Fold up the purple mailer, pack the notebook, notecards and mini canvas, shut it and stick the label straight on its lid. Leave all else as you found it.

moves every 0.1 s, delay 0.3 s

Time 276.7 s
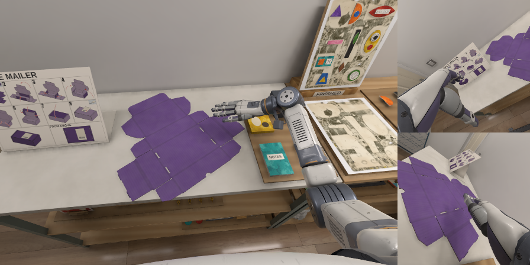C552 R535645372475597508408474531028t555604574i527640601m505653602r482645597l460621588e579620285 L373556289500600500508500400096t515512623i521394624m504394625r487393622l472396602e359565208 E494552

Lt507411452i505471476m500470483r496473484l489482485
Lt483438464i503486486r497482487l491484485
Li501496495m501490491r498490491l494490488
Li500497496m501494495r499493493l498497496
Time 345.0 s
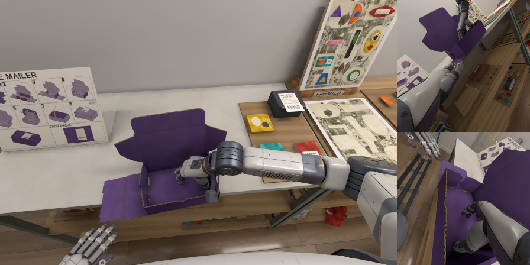C552 R492656315503600499406503533068t515506624i523588625m507589625r490540566l478539560e595603294 L423672260518593533455537419030t555396574i527356597m504346602r482355597l460378586e434602162 E494552

R499515501 L498540503
R499517501500501500500 L496532519e485522520
R500513501 L493510533
R501512500 L495487527
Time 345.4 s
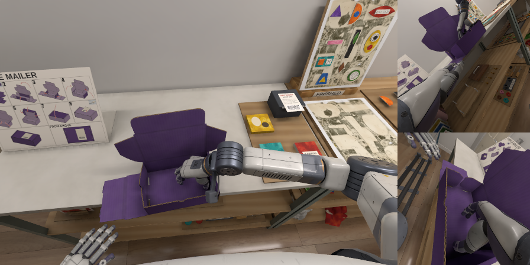C552 R492657315503600499406503533068t515506624i523588625m507589625r490540566l478539560e595604293 L422675260518593533455537419030t555396574i527356597m504346602r482355597l460378586e434603163 E494552

R502511500i501502500m499502501 L499472513499502501500
Rm499504501 L500461507497508502500
R503511500499500497500 L500455510495515503500
Ri501503501m499504502 L504454514493519504500
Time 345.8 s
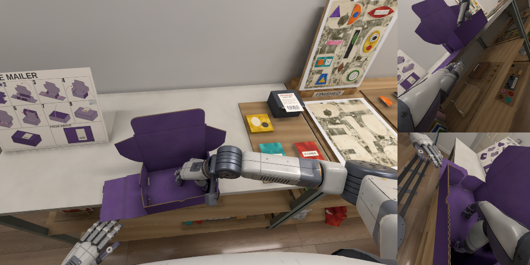C551 R491660316501600499406501533066t515506624i523587625m507586624r490540566l478539560e595605292 L421682269518593533455538419030t555396574i527356597m504346602r482355597l460378586e428610170 E494552

Rt501499501 L510456516493520505500
Ri501504501m500504502 L517462518495520505500
R503511500t500499500i501505500 L523469518496518505500m501497497
Ri501506500 L526477518496517504500m501497496
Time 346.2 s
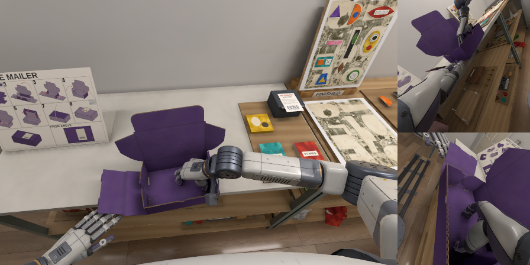C551 R491660316500600500406500533065t515506624i523587625m506587624r490540566l478539560e595605293 L421666273519595525442532425029t555396574i527356597m504348604r482355598l460378586e412604170 E494552

Rm500503501 L524484517496514504500m502497496
Ri501506499 L515492511498508502500
Ri501507499m500502501 L501498505500504500500
L473503499501503497500m502496496e495494497
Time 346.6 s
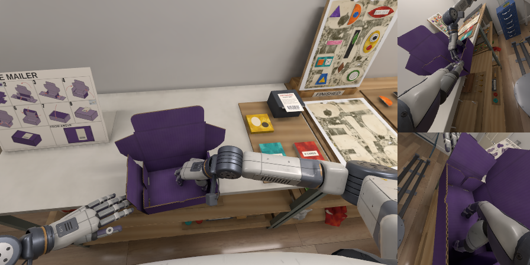C551 R491660316500600500406500533067t515506625i524586626m506589625r490540566l478539560e595605292 L430650279516598512419520444029t555396574i527356597m503347603r482355597l460378586e394605182 E494552

Ri500501500 L446505497502505496500m502496496e491488496
Ri499497500 L431499502502508496500e482487507
Ri499496500m500502502 L430490509502510496500
L439487512502509497500m500501501
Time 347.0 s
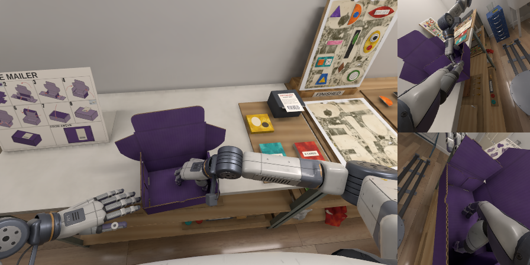C551 R491660316500600500406500533071t515505624i524592625m506589625r490540566l478539560e595605292 L430648281516598509415518451030t555396574i527356597m504346601r482355597l460378586e389605188 E494552

Ri500497500 L453489510501507498500m499502502
Ri500498501m501503503 L473493506500504499500m499502502
Ri500498501
Rt500501500
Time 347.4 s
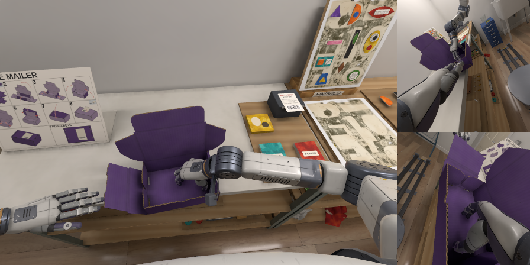C551 R491660316500600500406500533070t515504624i524590625m506588624r490540566l478539560e595605292 L406646283522597510411524461031t555396574i527356597m505344599r482355597l460378586e380600194 E494552

L500501502
hold
Rt500501500 Lt510507504i499505505m500502502r500502502
Lt523532521i499515515m501513512r501525518l501507507
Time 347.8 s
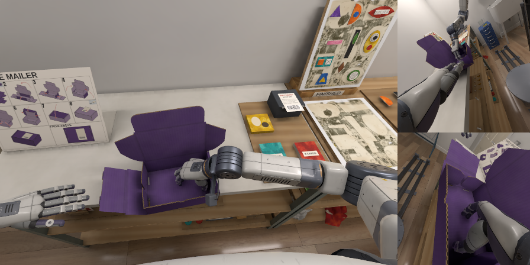C551 R491660316500600501406499533069t515504624i524589626m506588625r490540566l478539560e595605292 L397643285524597509410526466030t555396574i527356597m504347602r482355597l460378586e377599197 E494552

Lt515562538i498529523m501525518r504570520l506538519
Ri500498499 Lt481586546i498530521m502538519r507597486l515574503
Lt446584532i498520512m501535512r507577452l517574471
Rt500502500i500499499m500504502 Lt449558514i499512506r504536450l507545457
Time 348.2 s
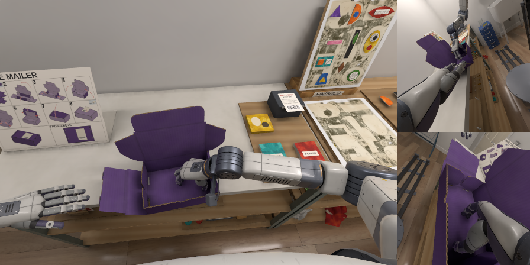C551 R491660316499600501406499533069t515505624i524588626m506588625r490540566l478539560e595605292 L397643285524597509410526466033t566404579i526362602m505350605r482361603l460379587e377599197 E494552

Ri500502500 Lt464532500m500509502l505511470
Lt485514497r500500492l504499489
L501501503500501499500t492497499i500506501m500507500l502500496
L507502512502503494500t496486500i500515501m500512500
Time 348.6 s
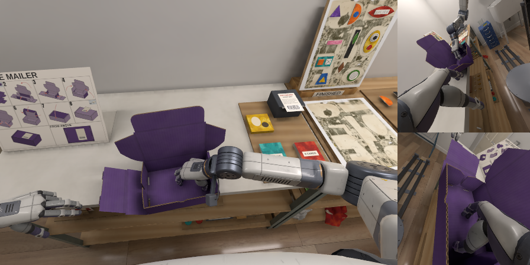C551 R491660316499600501406499533067t515505624i524586625m506588625r490540566l478539560e595605292 L397643285524597509410525466092t532499626i524391623m506392624r490460574l475462572e377599197 E494552

L514503522504505488500i500515501m500512500
Rm501503502 L518504528504506485500t499488500i500512500m500512500
Rt501501501 L519505529504506484500t500493500i500505500m500512500
Rm501503502 L520505528505506484500t500495500i500505500m500505500
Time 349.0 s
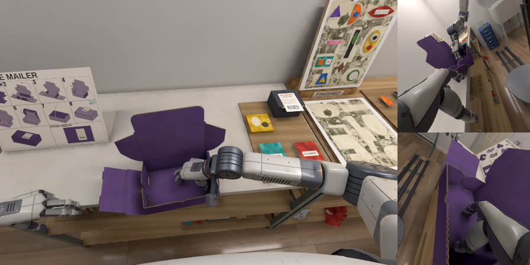C551 R491660316500600501406499533068t515505624i524588625m506589625r490540566l478539560e595605292 L398644287527596510410529468089t516504624i524401625m506400625r490460566l479461560e377600199 E494552

L518504526505506486500i500504500m500505500
Rt500501500m500503502 L512502518503504491500t500493500m500501500
Lt500499500i500501500m501500500
Ri500498501m500499501 Li500501500m500501500
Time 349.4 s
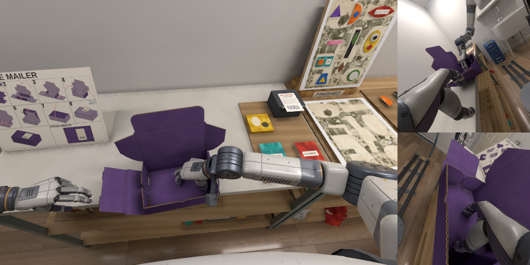C551 R491660316500600501406500533068t515505625i524588625m507589625r490540566l478539560e595605292 L407645297549587512416550478064t515492624i524412625m506414625r490460566l479461559e378609212 E494552

Rt500507500i500496500m500496500r500501498l501501498 Lt500503500
Rr500500497
Rt500506500l501500497
Rt500505500i500498500m500497500r500500497l500500498 L500501501
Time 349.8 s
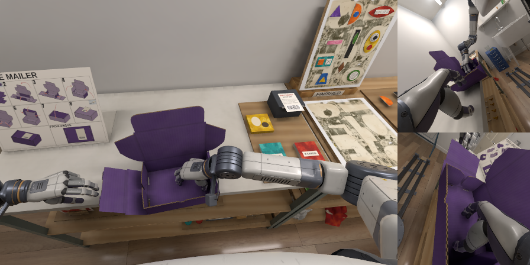C552 R491660316500600501406500533068t515505625i524588625m506588625r490540566l478539560e595605292 L410645302556582512420557483059t515488624i524415625m506414625r490460566l479461559e380612217 E494552

Rt500504500m500498501r500500497l500500498 L499502501
Rt500502500i500500501m500499501r500501498l500501498
Rt500501500m500499501
Rr500501501l500500501
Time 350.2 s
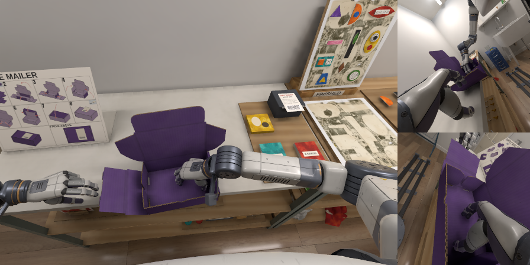C552 R491660316500600500406500533066t515507624i524587625m506588624r490540563l479539557e595605292 L410645302556582513420557482060t515491624i524416625m506415625r490460566l479461559e380612217 E494552

Rm500500501r500500502
Rt500499500l500499502 L509500503
Rr500500502 L524499507
Rl501500501 L534493509500501499500
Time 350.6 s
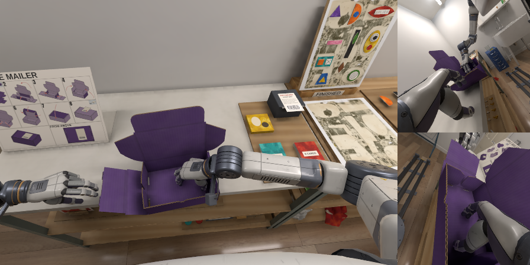C551 R491660316500600500406500533065t515507624i524587626m506588625r490541561l479540555e595605292 L410645302556582513420557482060t515491624i524416625m506415625r490460566l479461559e380612217 E494552

Ri500501500 L535485510500503499500
Rr500500501l500500501 L537485509499503499500e502504508
L537484509
L536486509
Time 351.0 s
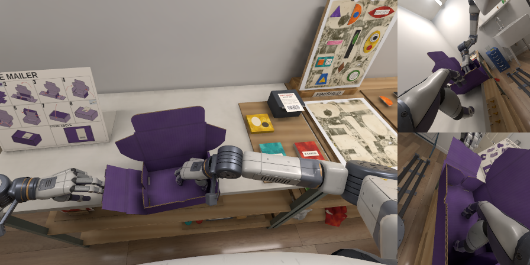C551 R491660316500600500406500533066t515507624i524587626m506588625r490541563l478539557e595605292 L416644303556582513420558483059t515491624i524416625m506417625r490460566l479461559e382614218 E494552

L532488508500500499500
L529492507501500497500
L527496506501500496500
Rr500500501 L527499507501500497500
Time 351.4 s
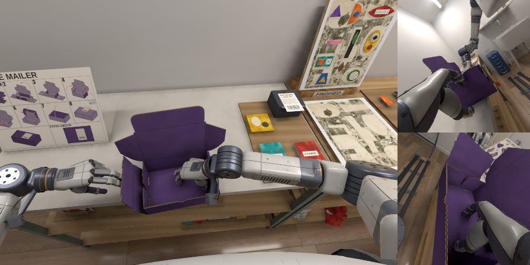C552 R491660316500600500406500533066t515507624i524587626m506588625r490541564l478539558e595605292 L432636306558581511420559485060t515491624i524416625m506416625r490460566l479461559e383616221 E494552

L527503507500500497500m501499501
L525508507500500497500i500499500
L523514505i500498500m501500500
L519519504500500502500i500498500m500499500
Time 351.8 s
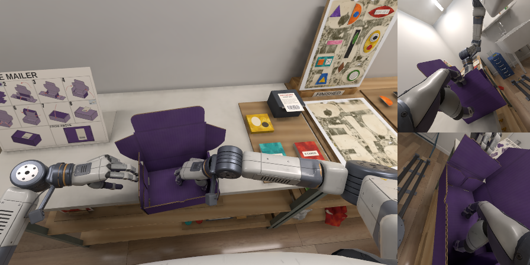C551 R491660316500600500406500533066t515507624i524587626m506588625r490541564l478539558e595605292 L445634309561578512423562486059t515491624i524417625m506416625r490460566l479461559e388620224 E494552

L512522503499500505500
L506519502499500505500
L502511502
hold
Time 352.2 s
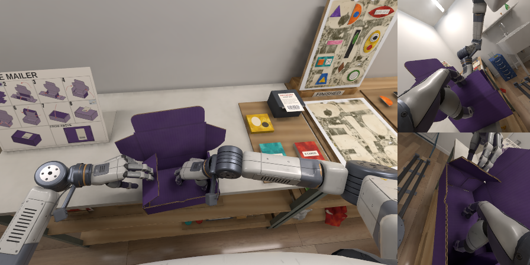C551 R491660316500600500406500533066t515507624i524587625m506588625r490541565l478539558e595605292 L454639310562577512424563486060t515491624i524416625m507416625r490460566l479461559e393623226 E494552

hold
Lm499503499
L500502501t500488500i500512500m500512499
L502505502499500502500m500512500
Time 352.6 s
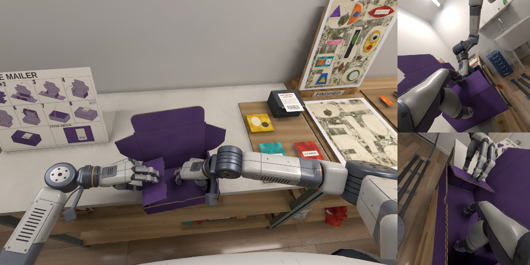C551 R491660316500600500406500533066t515507624i524587625m506588625r490541565l478539558e595605292 L456643311559580511421560486061t515491624i524415625m507413626r490460566l479461559e394624226 E494552

L503506502t500488500i500512500m500512500
L501506502499500502500t500502500i500505500m500512500
L501506502499500504500i500506500m500506500
L501507502499500506500t500501500i500501500m500501500
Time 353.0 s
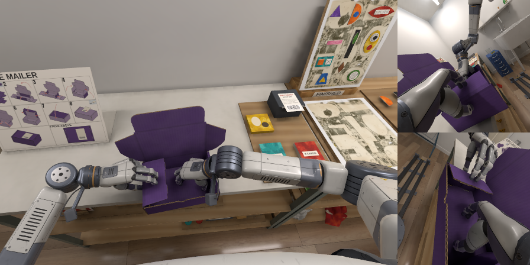C551 R491660316500600500406500533066t515507624i524587625m506588625r490541565l478539558e595605293 L456644311558581511421559485047t515485624i524424626m507422625r490460566l479461559e394624227 E494552

L501506502498500510500t501492499i499503499m500502498r500500499
L502506502496500518500r500500498l500499498
L504507502495500524500t501491499i500504499m500504499
L504508502495500526500t500494500i500504500r500500498
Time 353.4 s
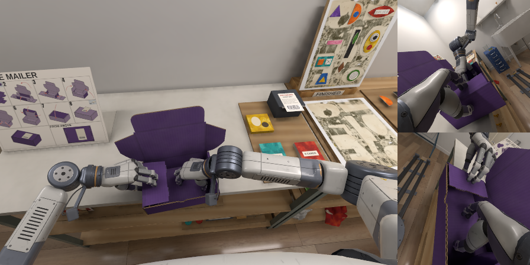C551 R491660316500600500406500533066t515507624i524587625m506588625r490541565l478539558e595605292 L456646311552585510417553485043t515486624i524429626m507427626r490460566l479461559e393624227 E494552

L503508502495500525500i500504500m500503500
L502509502495500525500t500497500
L502509502495500524500
L501508502495500521500
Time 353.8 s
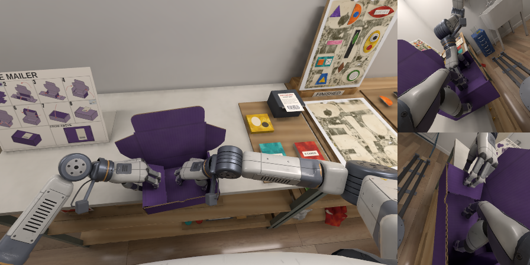C551 R491660316500600500406500533066t515507624i524587625m506588625r490541565l478539558e595605292 L456649311522598504404522482033t515479624i524432625m507430624r490460564l478460558e388620235 E494552

L501507501496500518500t500495499i500504500m500503500
L500506501497500516500l501500499
L500505501498500512500i500504500
Lt500496500i500503500m500502500
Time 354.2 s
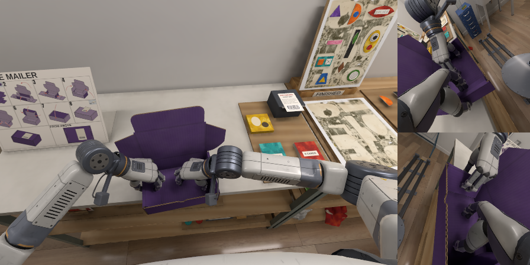C551 R491660316500600500406500533066t515507624i524587625m506588625r490541565l478539558e595605292 L455652311490599498402489482029t515477624i523433625m507431624r490460563l478460557e389619246 E494552

Lt500495500i500503500m500503500r500499499
Lt501494499i500504499l500500499
Lt501492498i499506499m499504499r500499498
Lt501490498m499505499l500500498
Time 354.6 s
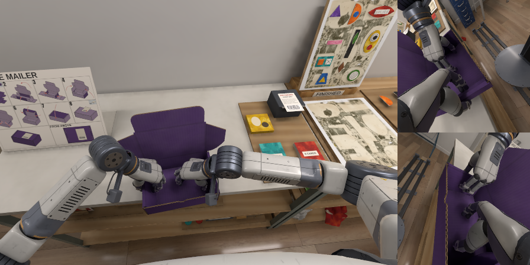C551 R491660316500600500406500533066t515507624i524587625m506588625r490541565l478539558e595605292 L455653311476597496405475482023t515474624i524436625m507435624r490460563l479460557e391620252 E494552

Lt501489498i499507499
Lt501488497i499507498m500505498
L498502501t501487497m500506498
Lt501486496i499508498
L498501501t501485496i499508498m500507498r500500499
Lt501484495
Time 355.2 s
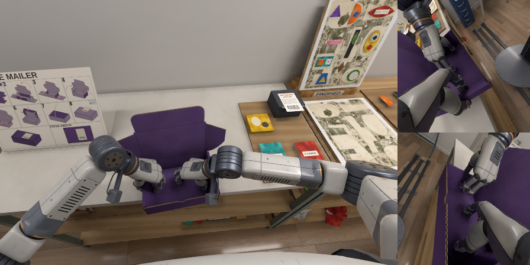C551 R491660316500600500406500533066t515507624i524587625m506588625r490541565l478539558e595605292 L455653311476597496405476482021t515473624i523438625m506436625r490459561l479460555e391620253 E494552

L498502501t502483495i499509497m500508497l500499500
L497502501
L497501500t502481494i498510496m499509496l500499499
L496501500
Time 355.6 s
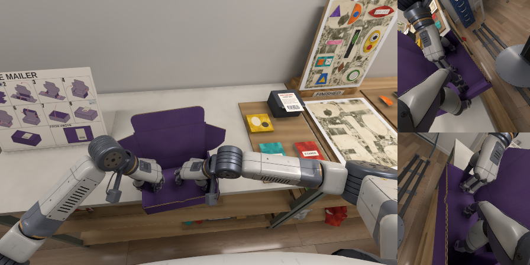C551 R491660316500600500406500533066t515507624i524587625m506588625r490541565l478539558e595605292 L455653311476597496405476482020t515472624i524438625m506436625r490459560l479460554e391620252 E494552

L496501500t502480493i498512496m499510495r500499499
L496501501
L496501501t502479493i498514496m500513495r500499499
hold
